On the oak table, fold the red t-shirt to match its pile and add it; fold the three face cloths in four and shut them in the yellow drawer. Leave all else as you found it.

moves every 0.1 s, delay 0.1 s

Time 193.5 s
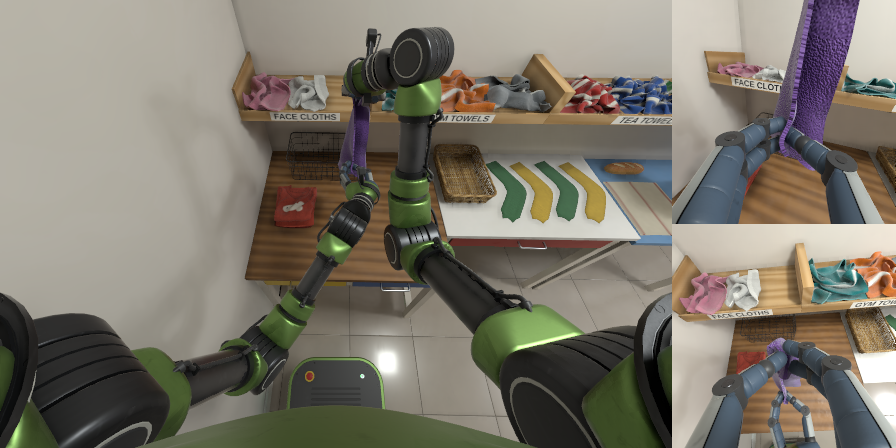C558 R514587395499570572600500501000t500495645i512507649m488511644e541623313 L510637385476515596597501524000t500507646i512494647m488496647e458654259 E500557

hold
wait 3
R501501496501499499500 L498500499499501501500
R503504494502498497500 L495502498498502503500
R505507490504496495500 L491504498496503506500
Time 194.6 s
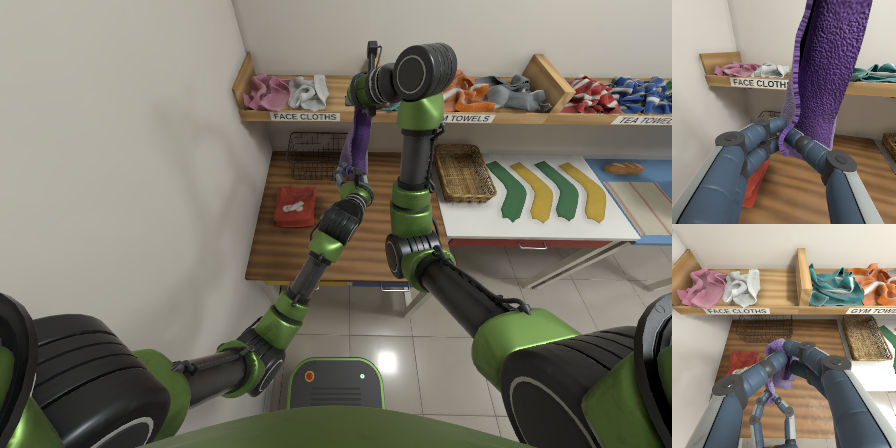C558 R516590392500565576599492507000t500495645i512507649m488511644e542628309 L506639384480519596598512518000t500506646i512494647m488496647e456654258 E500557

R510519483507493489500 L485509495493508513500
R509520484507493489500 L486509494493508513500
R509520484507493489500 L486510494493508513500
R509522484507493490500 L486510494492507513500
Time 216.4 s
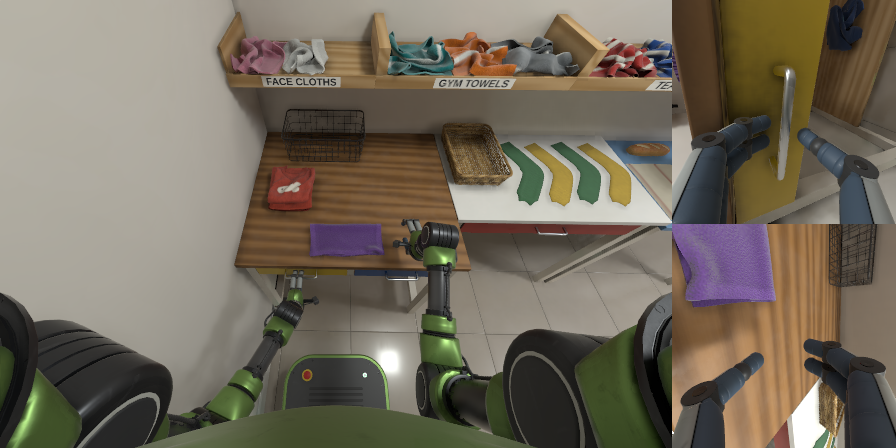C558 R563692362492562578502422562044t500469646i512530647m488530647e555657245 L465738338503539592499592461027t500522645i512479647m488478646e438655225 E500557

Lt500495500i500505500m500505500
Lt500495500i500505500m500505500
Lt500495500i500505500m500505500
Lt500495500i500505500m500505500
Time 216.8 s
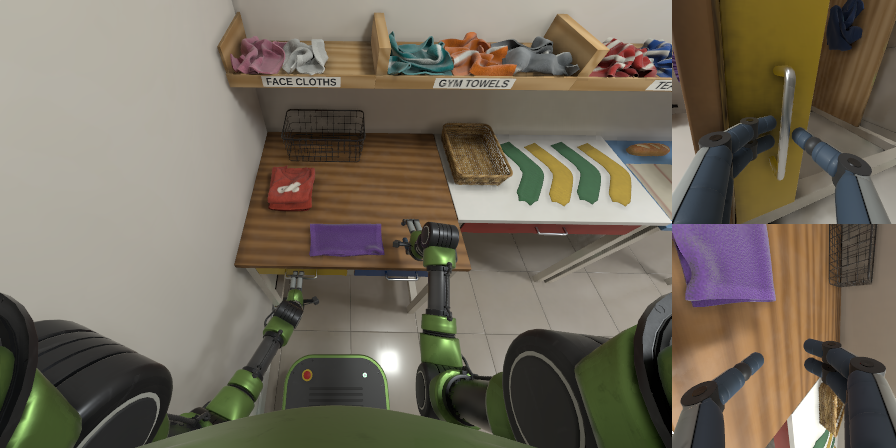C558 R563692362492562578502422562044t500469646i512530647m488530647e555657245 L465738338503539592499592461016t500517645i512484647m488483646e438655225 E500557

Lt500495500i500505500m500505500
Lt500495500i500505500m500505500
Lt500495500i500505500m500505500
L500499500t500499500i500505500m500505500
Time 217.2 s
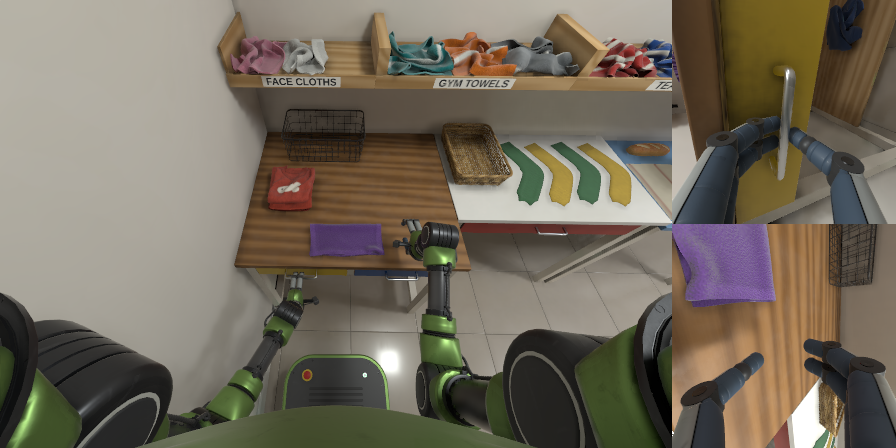C558 R563692362492562578502422562044t500469646i512530647m488530647e555657245 L465738338503539592499592461005t500511646i512489647m488489647e438655225 E500557

Lt500501500i500501500m500505500
Lt500493497i500504498m500504498
Lt500481491i500512494m500511494
Lt500471483i500520489m500518489
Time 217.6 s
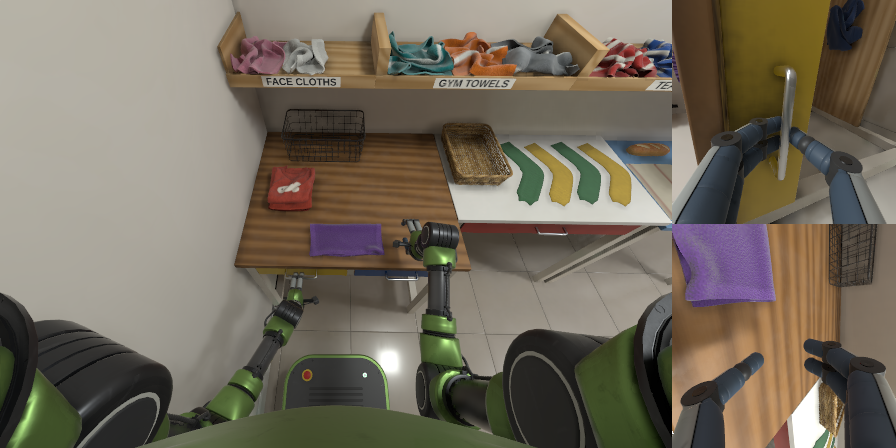C558 R563692362492562578502422562044t500469646i512530647m488530647e555657245 L465738339503539592499592461000t500510646i512492647m488493647e438655225 E500557

Lt500470481i500522488m500521488
hold
Lt500475483m500518490
Lt500476484i500518490
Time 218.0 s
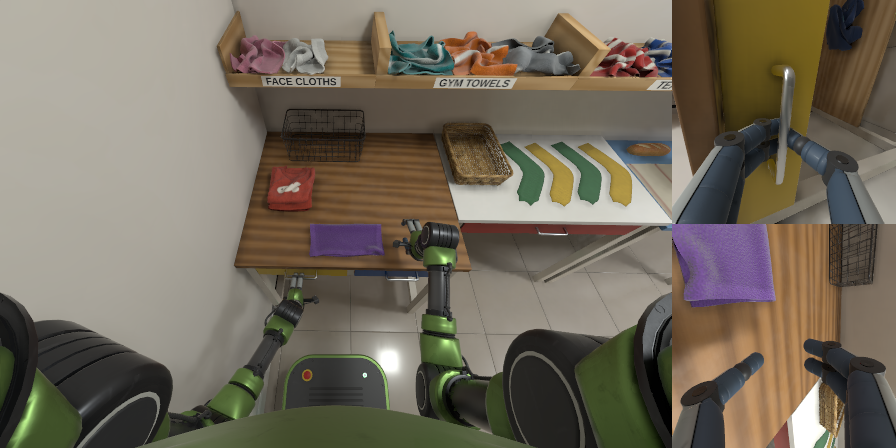C557 R561689364492562578501422563044t500469646i512530647m488530647e555654247 L464736341502539592499592461000t500504643i512497645m488497644e437652227 E500557

Lm500517491
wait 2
L500497492
L500497488
L500498483
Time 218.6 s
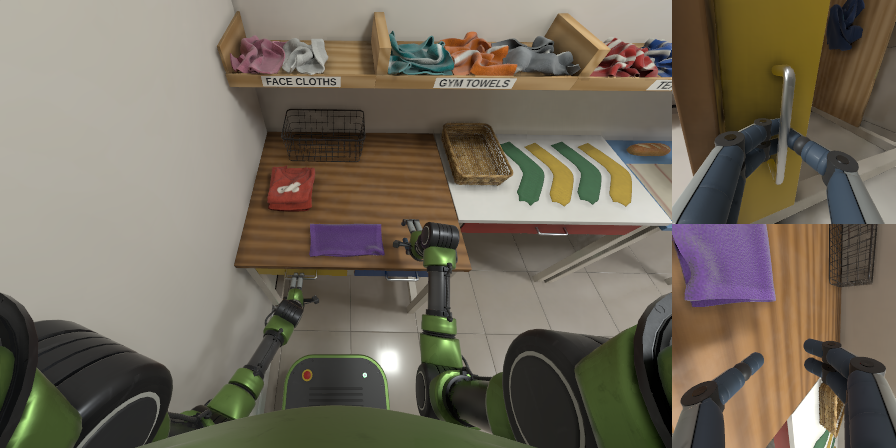C557 R561689364492562578501422563044t500469646i512530647m488530647e555654247 L464736341502539592499592461000t500505643i512497645m488497644e437652227 E500557

L499499479
L499499474499500500500
L499499472498501499500
L499499471496502499500
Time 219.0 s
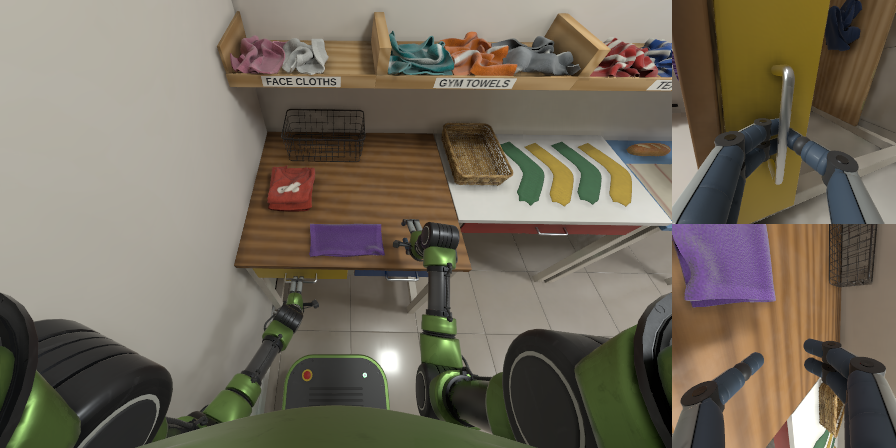C557 R561689364492562578501422562044t500469646i512530647m488530647e555654247 L464736337502539592499592461000t500504643i512497645m488497644e436652224 E500557

L499498471495503499500
L499498471495503499500
L499498471495503498500
L499498471495503498500
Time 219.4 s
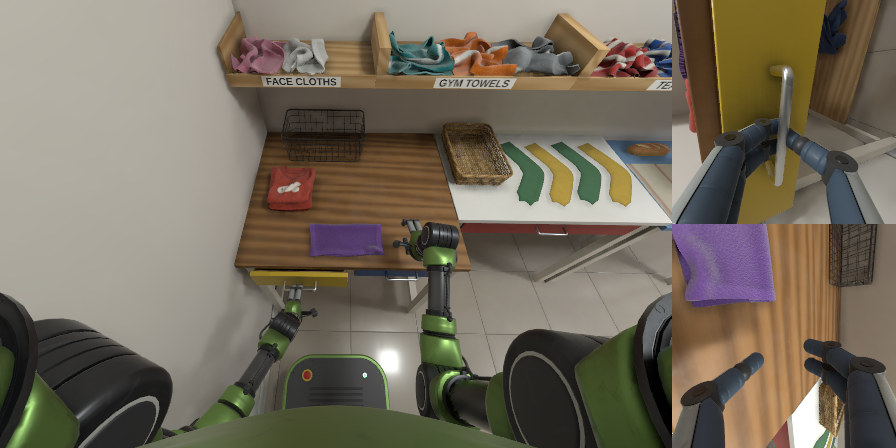C557 R561689365492562578501422562044t500469646i512530647m488530647e555654247 L464736329505544590499590456000t500504643i512497645m488497644e433650219 E500557

L499498471494504498500
L499498471493504499500
L500498471492504498500t500477485i500519489
L500498471491503498500t500477486m500517490
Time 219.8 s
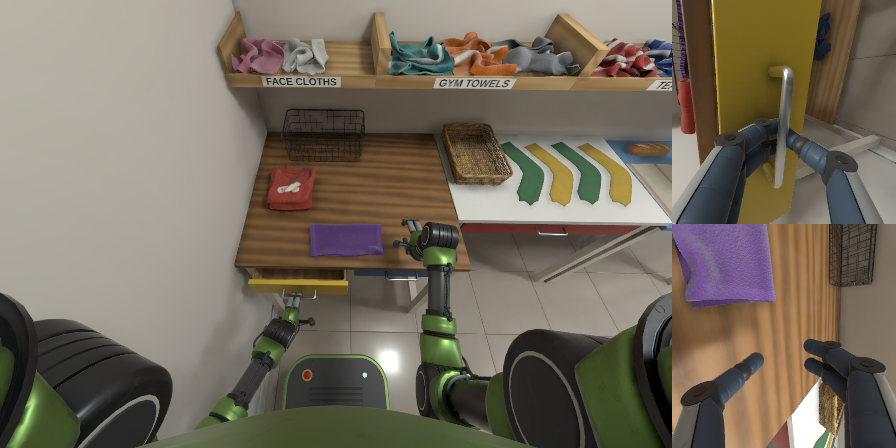C557 R561689365492562578501422562044t500469646i512530647m488530647e555654247 L464736321510550586499587450000t500503643i512497645m488498644e431648213 E500557

L499497471490503498500
L499497471490503498500t500478486i500520489
L500497471490504498500
L500498472490504498500
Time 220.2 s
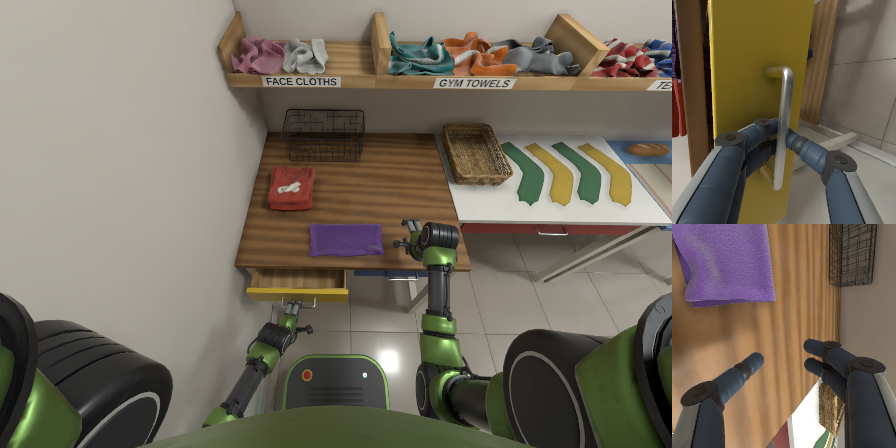C557 R561689365492562578501422562044t500469646i512530647m488530647e555654247 L464736313514559580499581441000t500503643i512496645m488498644e431646208 E500557

L500498472490504498500i500521488
L500497473491503498500
L500498475492503498500
L500498478493502498500
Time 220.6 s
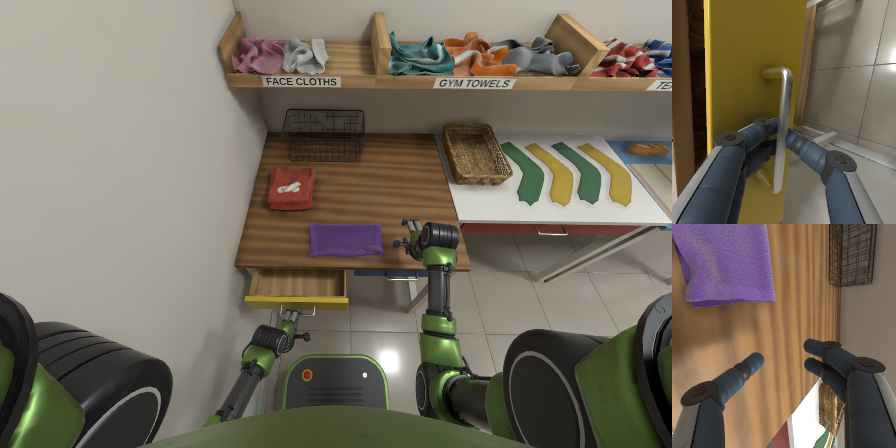C557 R561689365492562578501422562044t500469646i512530647m488530647e555654247 L464737305518567572499573432000t500503643i512496645m488498644e432644205 E500557

L500497482495502499500
Li500522487
L500497491498501500500
hold
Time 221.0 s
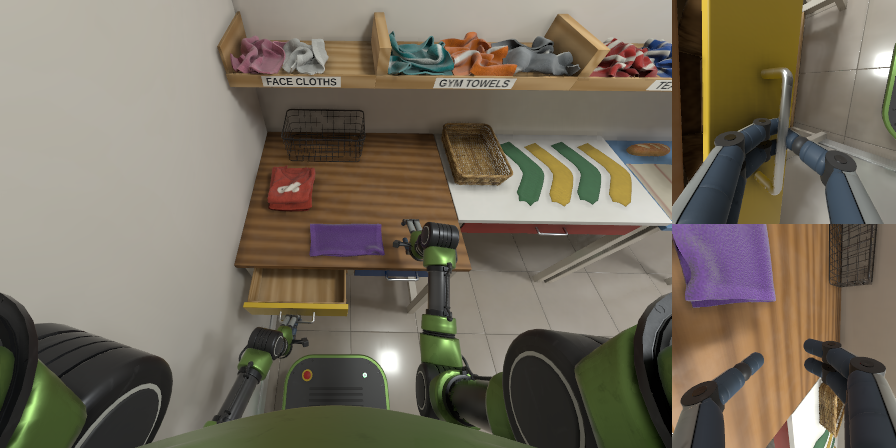C557 R561689365492562578501422562044t500469646i512530647m488530647e555654247 L463737301521571567499569428000t500502643i512496645m488499644e432643203 E500557

hold
hold
L500497492500501500500
L500497489500502499500
L500498484501502498500
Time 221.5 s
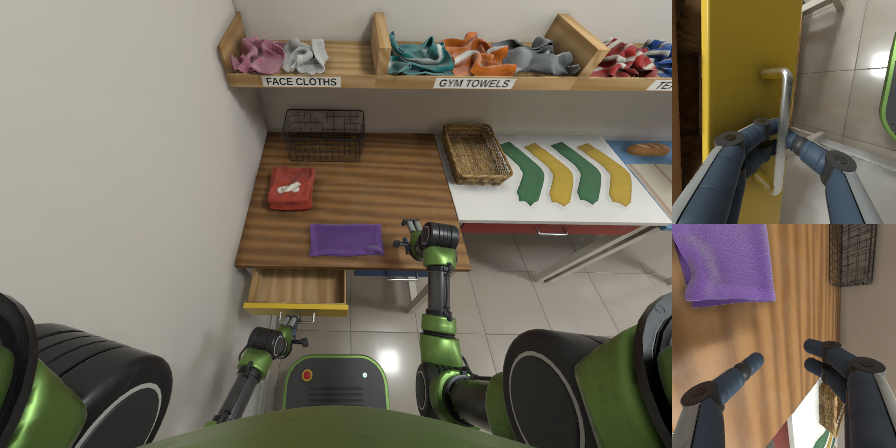C557 R561689365492562578501422562044t500469646i512530647m488530647e555654247 L463737300521572567499568427000t500502643i512496645m488499644e433643202 E500557

L500497481501503498500
L500497478501503498500
L500497476501504498500
L500497475501503497500
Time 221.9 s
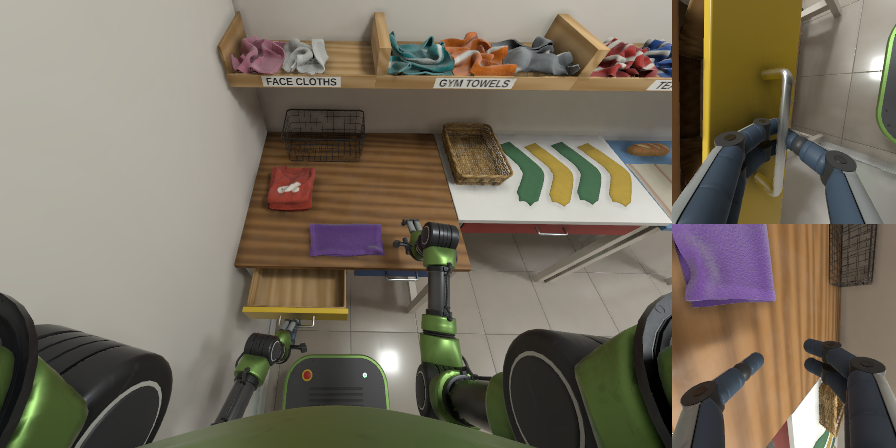C557 R561689365492562578501422562044t500469646i512530647m488530647e555654247 L463737296524570567499569428000t500502643i512496645m488499644e433642199 E500557

L500497475500503497500t500479487i500523486
L500497475500503498500
L500497475500503498500
L500497476
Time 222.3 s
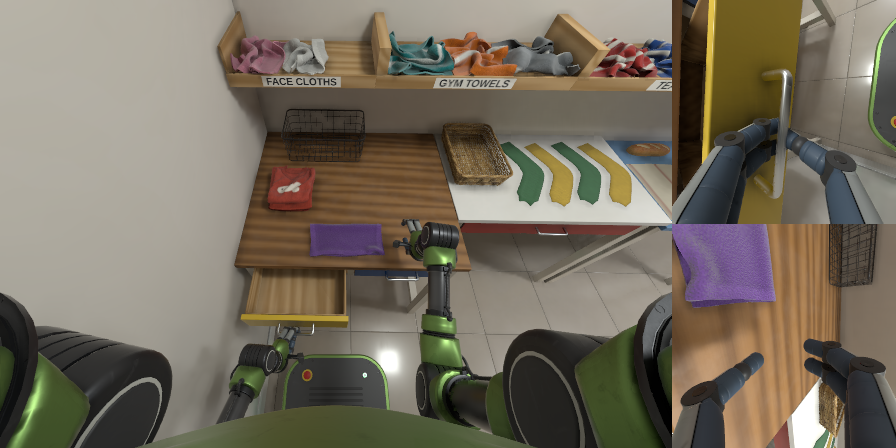C557 R561689365492562578501422562044t500469646i512530647m488530647e555654247 L463737290528569566499570428000t500502643i512496645m488499644e434639194 E500557

L500497478500502498500
L500497481
L500497484500502499500
R501499499
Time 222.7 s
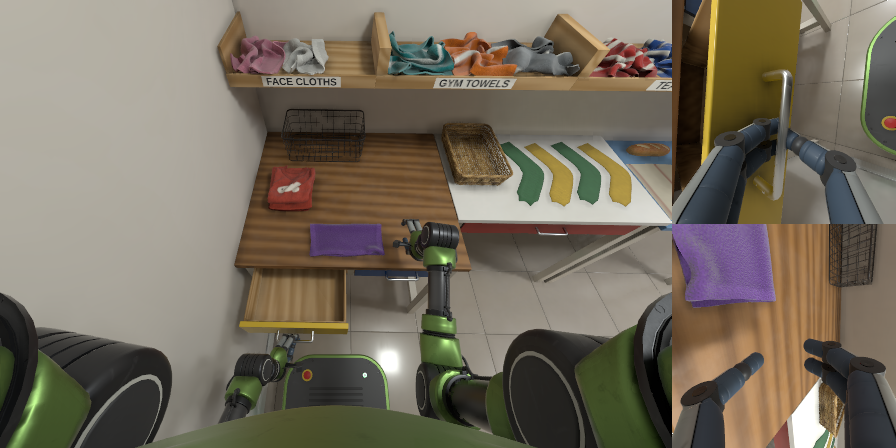C557 R561689365492562578501422562044t500469646i512530647m488530647e555654247 L463737285530568566499570428000t500502643i512496645m488499644e435636191 E500557

hold
hold
hold
L500498496t500489495i500513494m500509496
L499499498t500501500i500501500m500501500
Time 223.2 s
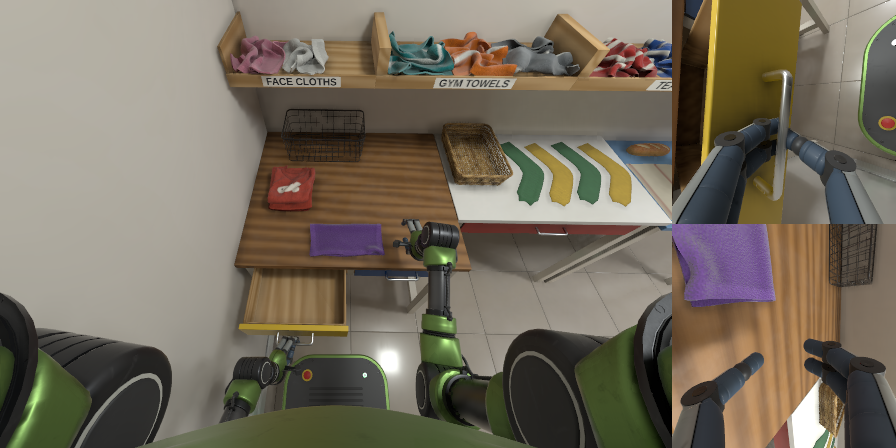C557 R561689365492562578501422562044t500469646i512530647m488530647e555654248 L463737283531568566499570428000t500502643i512496645m488499644e435636190 E500557

L499499499t500501500i500499500m500499500
Lt500502499i500497499m500498499
Lt500503499i500497499m500497499
Lt500508500i500492499m500491500
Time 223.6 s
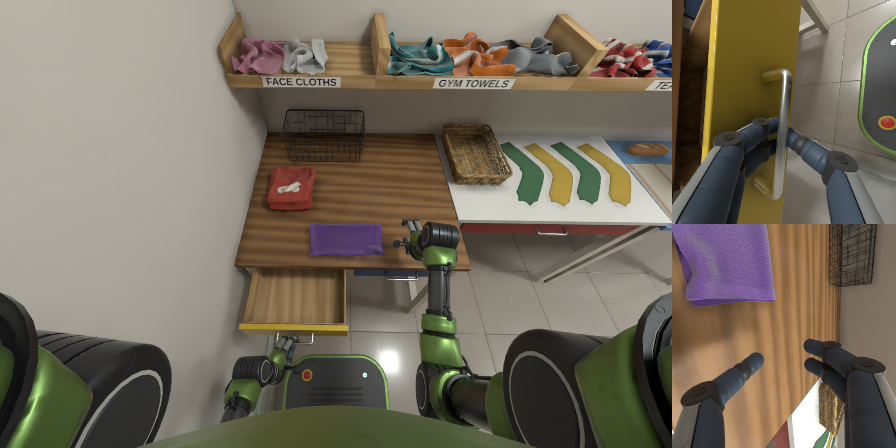C558 R563693362492562578502422562044t500469646i512530647m488530647e555657245 L464740281532569565498570428000t500505643i512493646m488497644e438639188 E500557

Lt500515502i500485500m500485502
L500499499t500514502i500484500m500486502
L500499499t500510502i500491501m500489502
L500498498t500505501i500498501
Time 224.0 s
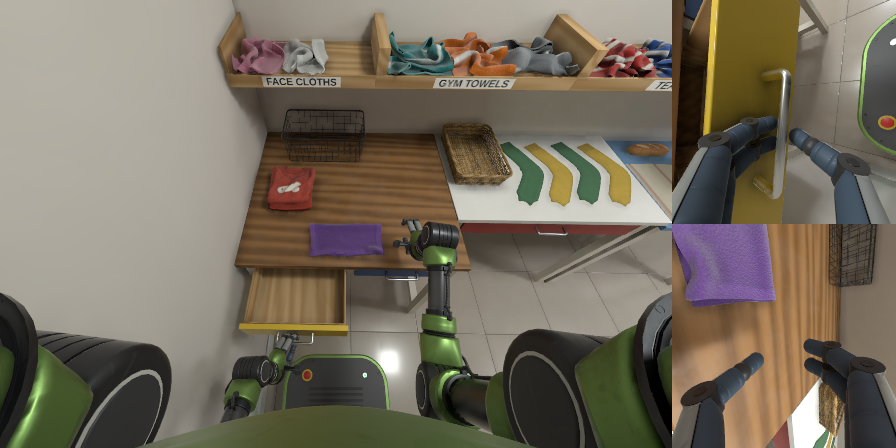C557 R561689365492562578501422562044t500469646i512530647m488530647e555654248 L463737284532569566498570428016t500517644i512481646m488485645e438636190 E500557

L499498498
L499497497
L498495496
L497493494
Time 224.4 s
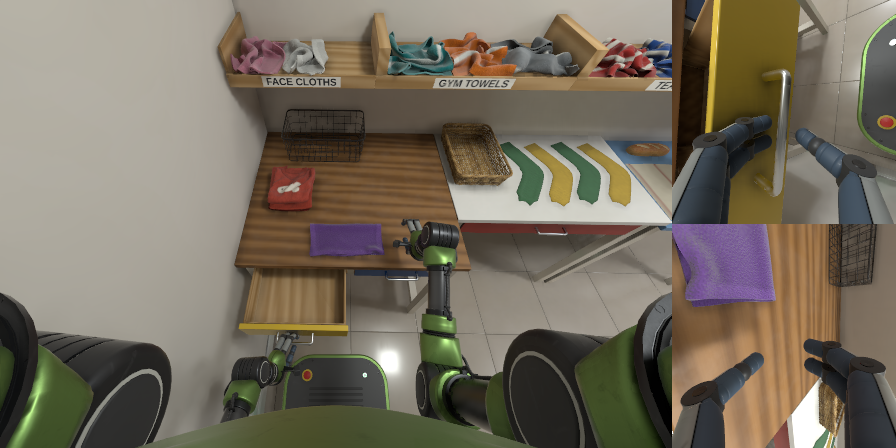C558 R563692362492562578502422562044t500469646i512530647m488530647e555657245 L464739280532568565498570428025t500521645i512479647m488480646e439638187 E500557

L496491491
L495490489
L495489489
L495490490
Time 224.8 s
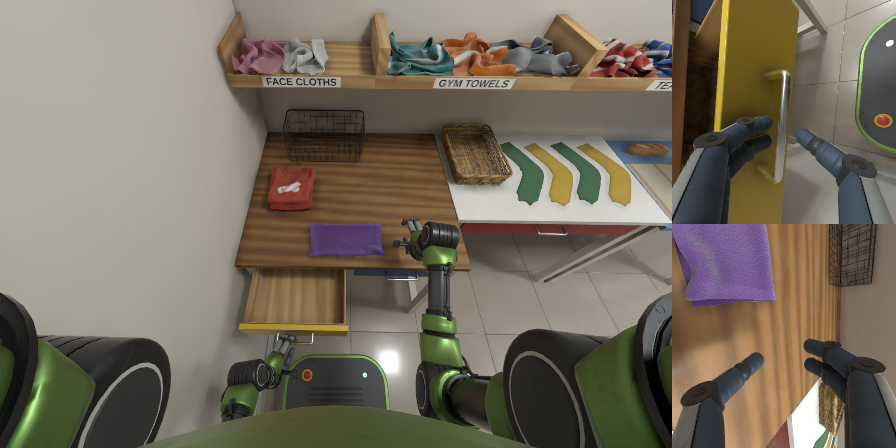C557 R561689365492562578501422562044t500469646i512530647m488530647e555654248 L461733280532569566498570428025t500521645i512479647m488480646e444633186 E500557

L497493494
hold
hold
hold
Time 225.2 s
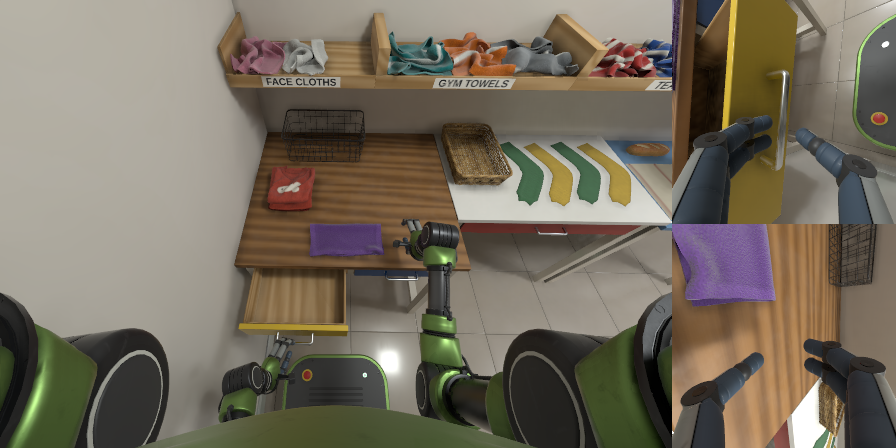C558 R563692362492562578502422562044t500469646i512530647m488530647e555657245 L461734275532569565498570428025t500521645i512479647m488480646e453634182 E500557

hold
hold
hold
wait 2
L500491501498499500500t500509500i500492500m500491500
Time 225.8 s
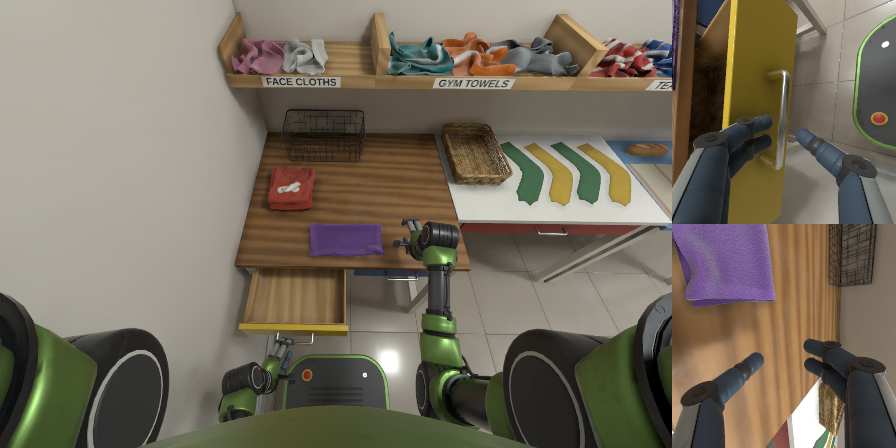C558 R563692362492562578502422562044t500469646i512530647m488530647e555657245 L461734275532569565498570428025t500521645i512479647m488480646e453634182 E500557

L500480501496498500500t500516500i500485500m500484500
L501467503493496500500
L501458505490494500500t500509500
L502454508487493499500
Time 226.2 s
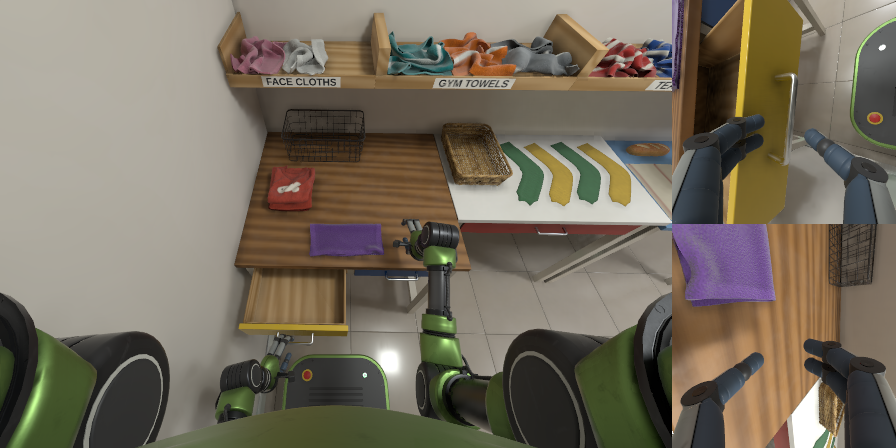C558 R563692362492562578502422562044t500469646i512530647m488530647e555657245 L461728276530571563499566425049t500534645i512468647m488468646e448633180 E500557

L502454511486492499500
L503460514488489499500
L504467518490486498500
L507473523492483497500
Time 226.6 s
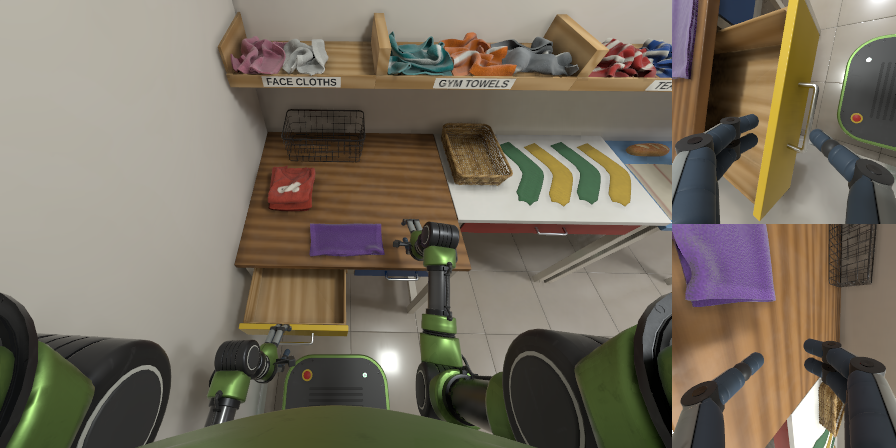C557 R561689365492562578501422562044t500469646i512530647m488530647e555654248 L461710282525580554508554416056t500537645i512464647m488464646e439631184 E500557

L509475529493482497500
L512477536493482497500
L514479541493482497500
L516481546493482497500
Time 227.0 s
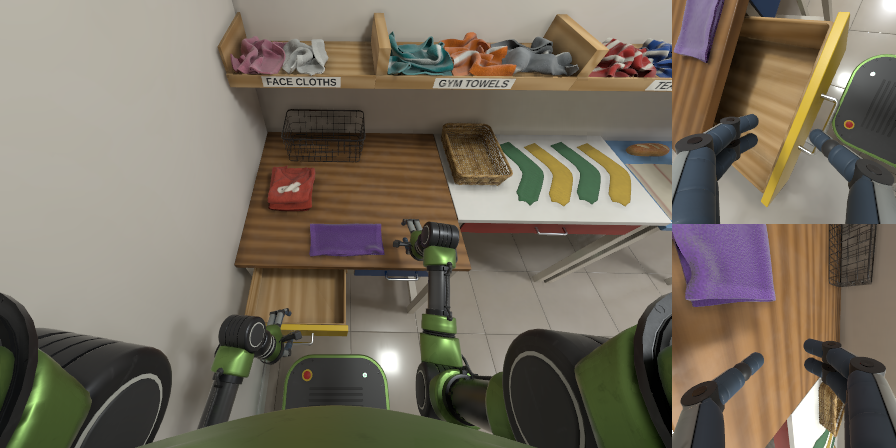C558 R563692362492562578502422562044t500469646i512530647m488530647e555657245 L464704289516585550528545415056t500537645i512464647m488464646e435641191 E500557

L518482548493481497500
L519484550493481497500
L520487550493481497500
L520489549493482497500
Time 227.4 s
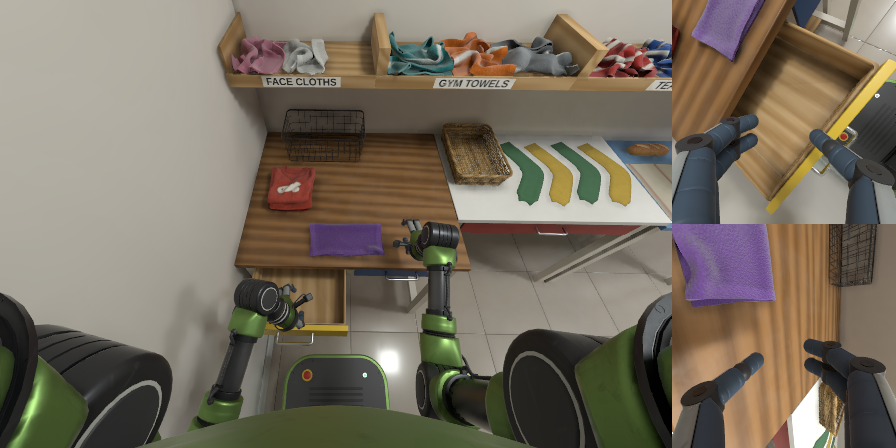C558 R563692362492562578502422562044t500469646i512530647m488530647e555657245 L470697305508589546548537420056t500537645i512464647m488464646e436651211 E500557

L521491548493482497500
L521494545493481496500
L521497543493481496500
L524499542493482495500
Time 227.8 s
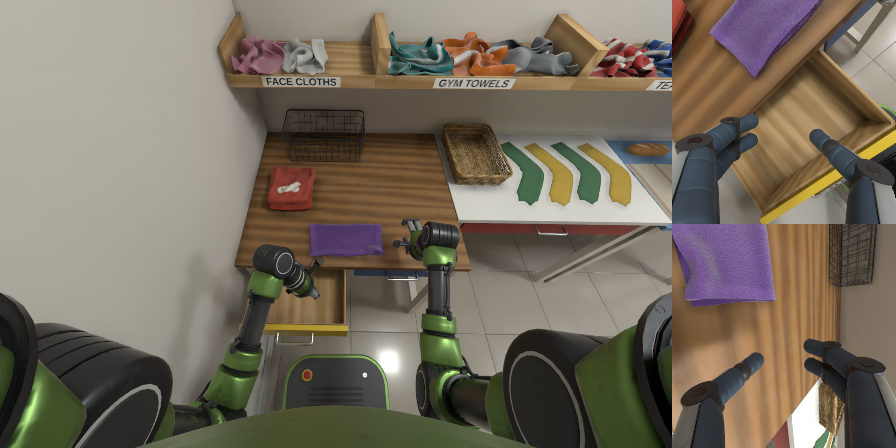C558 R563693362492562578502422562044t500469646i512530647m488530647e555657245 L478694322502592538566528430056t500537645i512464647m488464646e441657232 E500557

L527499543494482495500
L530500544494482495500
L532500544494482496500
L534501543494482495500
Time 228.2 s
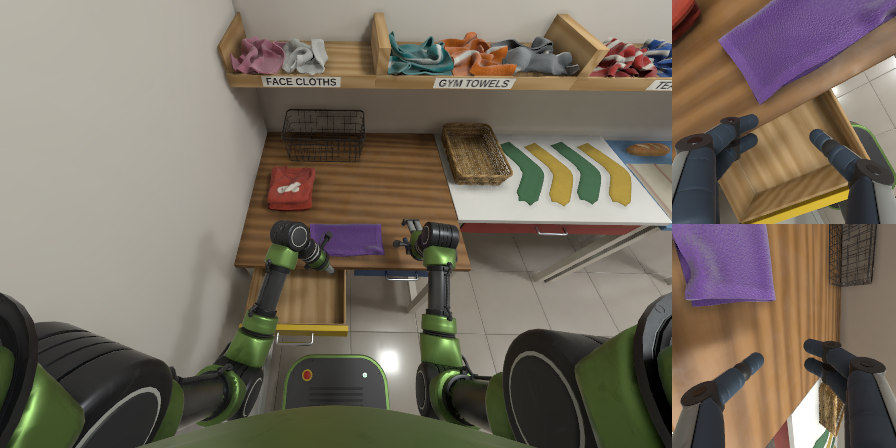C558 R563692362492562578502422562044t500469646i512530647m488530647e555657245 L487695338499595530582519445056t500537645i512464647m488464646e447657250 E500557

L534502543494481495500
L533503540494481495500
L531503538494482495500
L527503534494482495500
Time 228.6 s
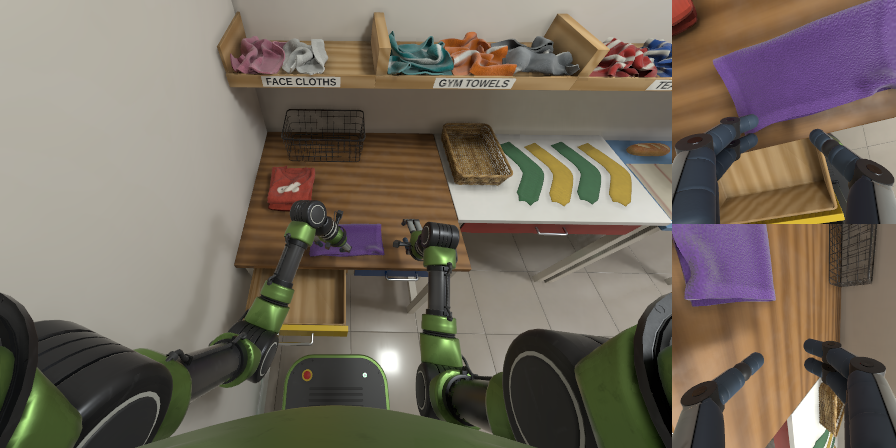C558 R563692362492562578502422562044t500469646i512530647m488530647e555657245 L499696353498598522593510464056t500537645i512464647m488464646e454654267 E500557

L522505531494482495500
L517511526494483496500
L512518522494485496500
L507530516495489497500
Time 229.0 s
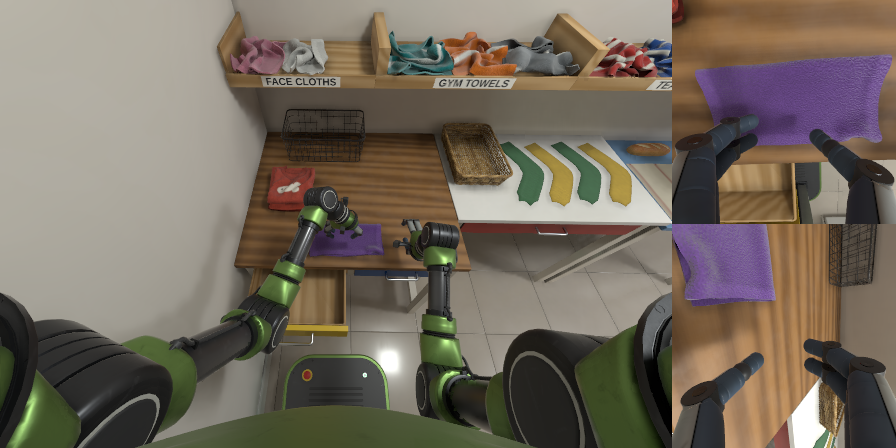C558 R563693362492562578502422562044t500469646i512530647m488530647e555657244 L508698364499599513599503485056t500537645i512464647m488464646e459649279 E500557

L503538510497492498500
L501536505
L500528501500498500500
L499515500
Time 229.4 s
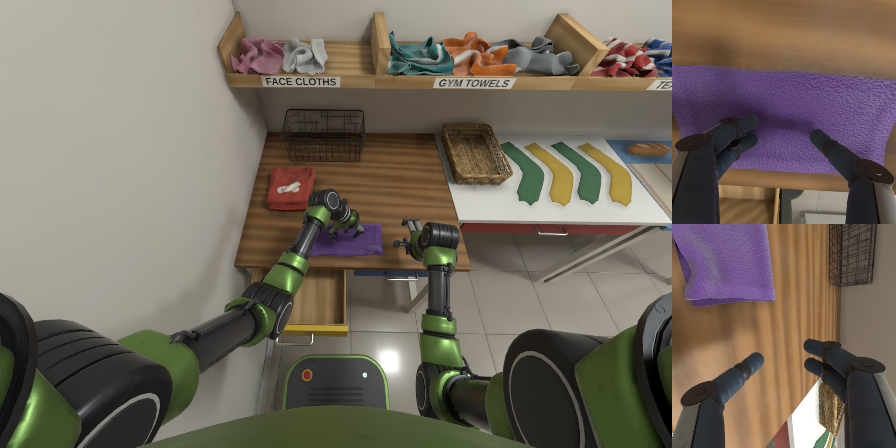C558 R563693362492562578502422562044t500469646i512530647m488530647e555657244 L510710368500600507600500496056t500537645i512464647m488464646e461646284 E500557

hold
hold
Lm500500501
hold
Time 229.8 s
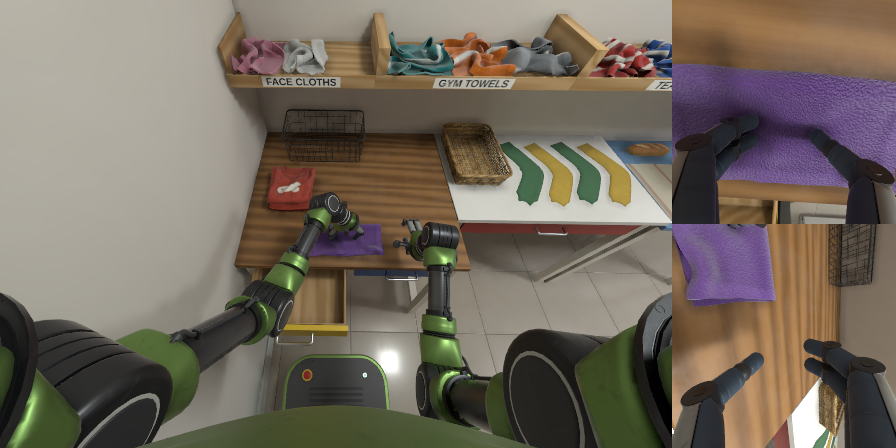C558 R563692362492562578502422562044t500469646i512530647m488530647e555657245 L510713369500600508600500497056t500537645i512464647m488464646e461645286 E500557

Lt500496500i500504500m500504501
Lt500495500i500505500m500505501
hold
Lt500495500i500505500
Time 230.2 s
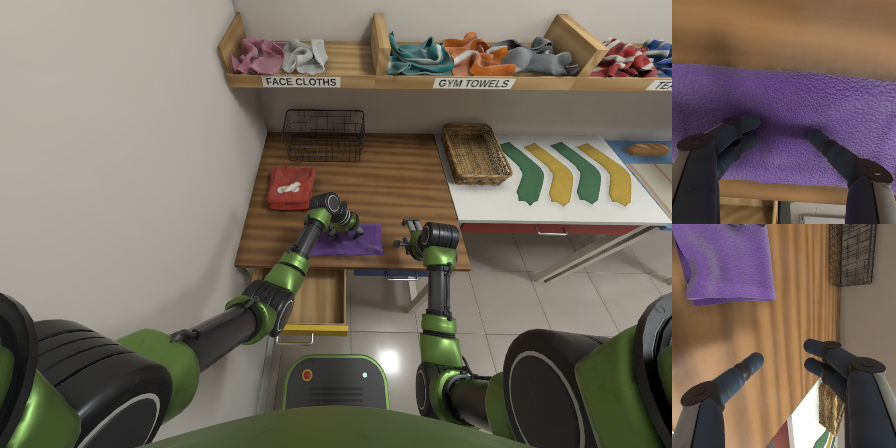C558 R563692362492562578502422562044t500469646i512530647m488530647e555657245 L510713369500600508600501497052t500535645i512466647m488465646e461645286 E500557

Lt500495500i500505500m500505500
Li500505500
Lt500495500i500505500m500505500
Lt500495500i500505500
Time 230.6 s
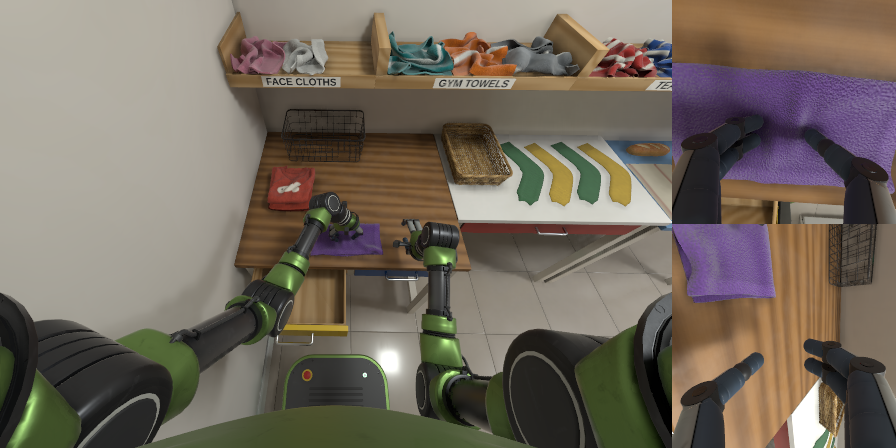C558 R563692362492562578502422562044t500469646i512530647m488530647e555657245 L510713370500600508600501497046t500531645i512470647m488467646e461645286 E500557

Li500505500m500504501
Lt500495500i500505500m500504501
Lt500495500i500506500m500499501
Lt500495500i500506500m500499500
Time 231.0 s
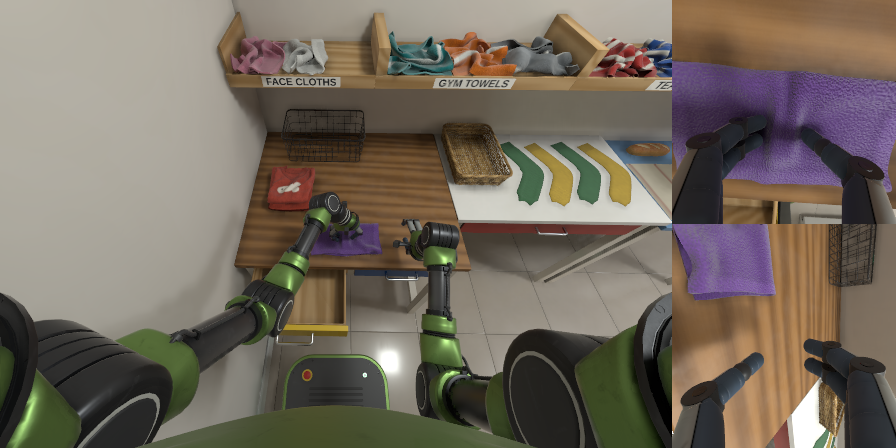C558 R563692362492562578502422562044t500469646i512530647m488530647e555657245 L510713370500600508600501497039t500527645i512473647m488470647e461645286 E500557

Lt500495500i500506500
Lt500495500i500506499
Lt500495500i500507499
Lt500495500i500507499
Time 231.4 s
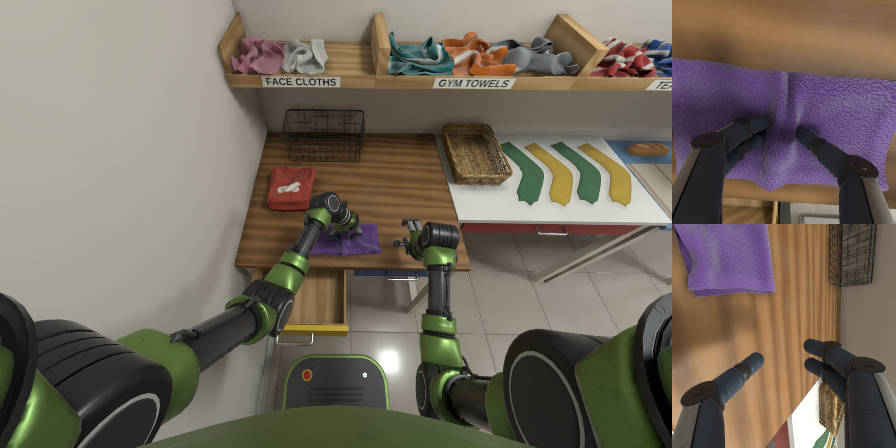C558 R563692362492562578502422562044t500469646i512530647m488530647e555657245 L510713370500600508600501497033t500523645i512476647m488469646e461645286 E500557

Lt500495500
Lt500495500i500506500
Lt500495500i500506500
Lt500495500
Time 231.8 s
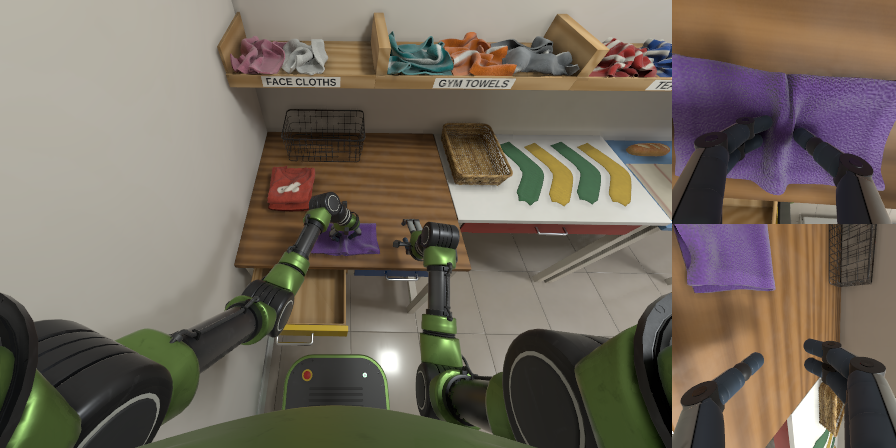C558 R563692362492562578502422562044t500469646i512530647m488530647e555657245 L510713370500600508600500497027t500518646i512479647m488469646e461645286 E500557

Lt500495500i500503499
Lt500494500i500502499
Lt500498500i500504499
Lt500488495i500513496m500509499
Lt500477488i500523492m500519496
